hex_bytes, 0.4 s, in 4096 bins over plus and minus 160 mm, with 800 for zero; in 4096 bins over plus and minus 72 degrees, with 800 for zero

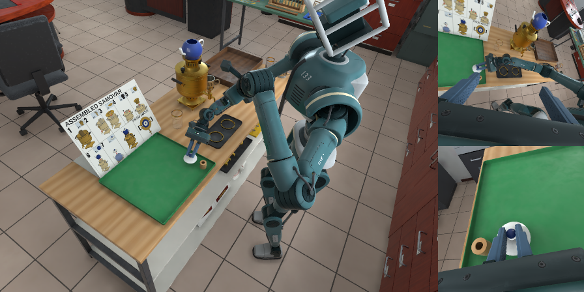R -67 995 894, -33 65 -69, -90 0 43, 17. L 83 523 754, -23 66 71, 74 -36 57, 110. Base. Camera 1056, 5 72 69, 100 -7 0

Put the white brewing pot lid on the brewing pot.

A0D8FE3F079E7FC85DF00800800800800800800000800800800
